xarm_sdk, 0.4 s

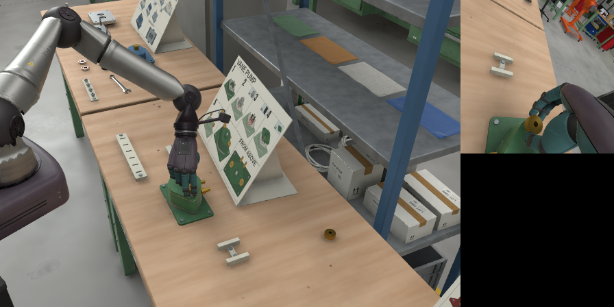R 454 -138 97, 0 -1 -100, -78 -62 1, 22, tips 15 27 124, 24 64 125, 7 64 125, -11 42 56, -22 42 51. Base. Camera -226 -866 927, 61 53 -59, 66 -75 1
arm.set_servo_cartesian([453.5, -137.5, 96.8, 179.6, -0.2, -51.4])
arm.set_gripper_position(198)
arm.move_thumb(15.1, 26.6, 124.0)
arm.move_index(24.0, 64.2, 125.4)
arm.move_middle(6.5, 63.8, 125.4)
arm.move_ring(-10.5, 42.3, 56.2)
arm.move_little(-22.2, 41.5, 50.8)
base.move(0.0, 0.0, 0.0)

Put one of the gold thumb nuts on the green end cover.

arm.set_servo_cartesian([453.9, -138.5, 88.3, 180.0, -0.1, -51.4])
arm.set_gripper_position(65)
arm.move_thumb(17.1, 40.6, 121.0)
arm.move_index(22.7, 56.7, 123.2)
arm.move_middle(6.3, 57.3, 123.1)
arm.move_ring(-10.7, 42.5, 56.0)
arm.move_little(-21.5, 41.6, 51.5)
base.move(0.0, 0.2, 0.0)
